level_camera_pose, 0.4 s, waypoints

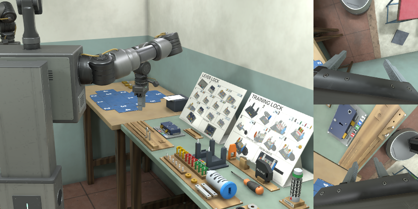R -79 655 1951, 0 100 0, -25 0 -97, 46. L -756 449 2010, 0 100 0, -100 0 2, 110. Base. Camera 1609, 0 31 95, 100 0 0
R480664738500600500475500403046 L311612753500600500400500502110 B500500500

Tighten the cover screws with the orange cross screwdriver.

L311613753500600500400500502110 B499500490
